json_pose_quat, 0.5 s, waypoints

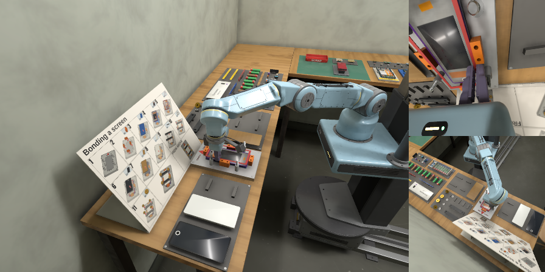R 659 370 41, -4 -8 -100, 19 98 -9, 4. Base. Camera 582 1012 619, 15 -79 -60, -99 -17 -3
{"arm": {"position": [0.659, 0.370, 0.041], "rotation": [0.016, -0.098, -0.994, 0.042], "gripper": 0.004}, "base": [0.000, 0.000, 0.000]}

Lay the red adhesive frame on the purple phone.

{"arm": {"position": [0.659, 0.369, 0.034], "rotation": [0.002, -0.099, -0.995, 0.008], "gripper": 0.000}}
